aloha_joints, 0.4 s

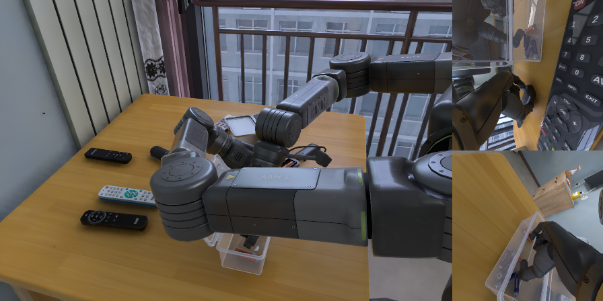R joints 87 0 -91 94 81 -51 -31, 364 212 22, 24 13 -96, -48 88 0, 33, tips 15 13 109, 15 80 110, 6 44 75, -10 40 66, -21 39 59. L joints 88 28 -93 74 134 -90 -158, 453 54 11, -7 -65 -76, 99 -11 0, 13, tips 13 -33 122, 14 -77 123, 6 -45 63, -10 -43 56, -22 -42 51. Torso joints 173. Base. Camera 51 588 573, 57 -58 -58, -74 -67 -5
[1.541, 0.490, -1.621, 1.296, 2.336, -1.568, -2.765, 0.14, 0.013, -0.033, 0.122, 0.014, -0.077, 0.123, 0.006, -0.045, 0.063, -0.010, -0.043, 0.056, -0.022, -0.042, 0.051, 1.518, -0.002, -1.581, 1.634, 1.410, -0.885, -0.547, 0.35, 0.015, 0.013, 0.109, 0.015, 0.080, 0.110, 0.006, 0.044, 0.075, -0.010, 0.040, 0.066, -0.021, 0.039, 0.059, 0.173, 0.000, 0.000, 0.000]

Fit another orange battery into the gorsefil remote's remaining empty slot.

[1.536, 0.489, -1.626, 1.298, 2.327, -1.560, -2.767, 0.00, 0.021, -0.072, 0.100, 0.026, -0.020, 0.094, 0.006, -0.045, 0.063, -0.010, -0.042, 0.056, -0.022, -0.042, 0.051, 1.499, -0.004, -1.594, 1.625, 1.395, -0.871, -0.554, 0.35, 0.016, 0.014, 0.109, 0.015, 0.080, 0.111, 0.006, 0.044, 0.074, -0.010, 0.040, 0.067, -0.021, 0.040, 0.060, 0.173, 0.000, 0.000, 0.000]
